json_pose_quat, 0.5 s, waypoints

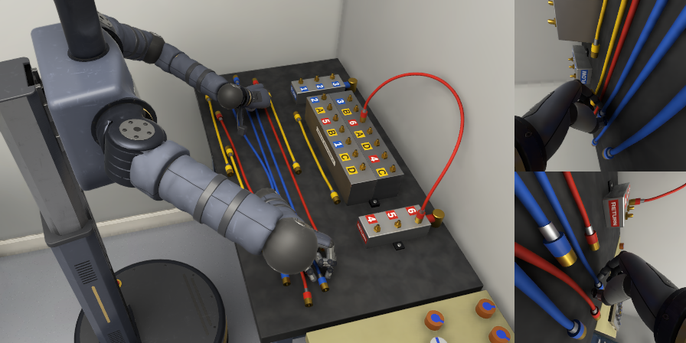R 408 -390 863, -13 -66 -74, 98 -19 0, 9, tips 15 30 125, 15 64 125, 7 44 74, -10 41 66, -22 39 59. L 524 259 864, 11 67 -73, -99 16 0, 7, tips 14 -31 124, 16 -63 125, 6 -43 74, -10 -40 66, -21 -39 59. Base. Camera 8 -914 1888, 28 63 -72, 91 -41 0
{"right": {"position": [0.408, -0.390, 0.863], "rotation": [0.231, 0.719, 0.593, -0.280], "gripper": 0.009, "thumb": [0.015, 0.030, 0.125], "index": [0.015, 0.064, 0.125], "middle": [0.007, 0.044, 0.074], "ring": [-0.010, 0.041, 0.066], "little": [-0.022, 0.039, 0.059]}, "left": {"position": [0.524, 0.259, 0.864], "rotation": [0.279, -0.604, 0.709, 0.235], "gripper": 0.007, "thumb": [0.014, -0.031, 0.124], "index": [0.016, -0.063, 0.125], "middle": [0.006, -0.043, 0.074], "ring": [-0.010, -0.040, 0.066], "little": [-0.021, -0.039, 0.059]}, "base": [0.000, 0.000, 0.000]}

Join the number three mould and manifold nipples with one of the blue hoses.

{"right": {"rotation": [0.226, 0.723, 0.592, -0.275], "gripper": 0.000, "thumb": [0.016, 0.038, 0.125], "index": [0.016, 0.056, 0.126], "middle": [0.007, 0.044, 0.073], "little": [-0.021, 0.039, 0.058]}, "left": {"position": [0.524, 0.260, 0.863], "rotation": [0.279, -0.604, 0.709, 0.234], "gripper": 0.001, "thumb": [0.014, -0.039, 0.125], "index": [0.016, -0.057, 0.125]}}
